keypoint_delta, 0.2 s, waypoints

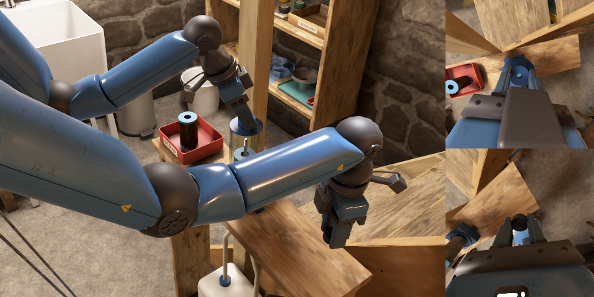R 210 624 518, 0 100 0, 18 0 -98, 32. L 55 536 775, 41 91 8, 20 0 -98, 37. Base. Camera 781, 0 63 78, 100 0 0

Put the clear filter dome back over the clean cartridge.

R500500500506500469494500531 L499536500493499535508499464 B500500500
